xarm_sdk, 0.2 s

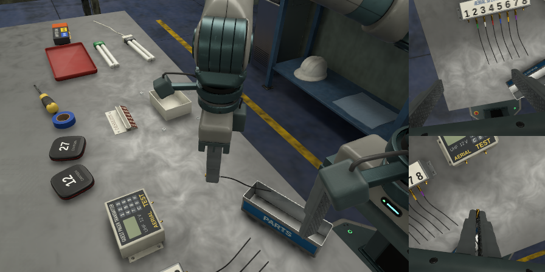R 634 -178 139, 0 0 -100, -51 -86 0, 5. L 595 94 221, 0 0 -100, 0 -100 0, 128. Camera 821 158 569, -33 -68 -66, -91 42 3
right.set_servo_cartesian([634.4, -177.7, 139.1, 179.9, -0.4, -30.7])
right.set_gripper_position(32)
left.set_servo_cartesian([595.2, 94.3, 221.4, -179.9, 0.2, 0.0])
left.set_gripper_position(850)

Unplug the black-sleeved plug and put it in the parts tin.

right.set_servo_cartesian([593.2, -169.7, 139.0, 180.3, -0.1, -48.7])
right.set_gripper_position(0)
left.set_servo_cartesian([595.0, 94.4, 221.3, -179.9, 0.1, 0.0])
